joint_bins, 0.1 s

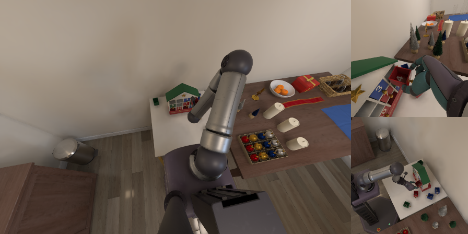R joints 28 58 20 128 30 -68 45, 497 -123 196, 71 10 -70, 13 -99 -1, 29, tips 15 15 124, 16 75 125, 7 44 63, -10 42 56, -22 42 51. Torso joints 806. Base. Camera 8 141 934, 49 -9 -87, -19 -98 0

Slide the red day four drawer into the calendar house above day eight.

128 128 128 126 130 130 126 37 128 128 128 128 128 128 128 128 128 128 128 128 128 128 128 128 128 128 128
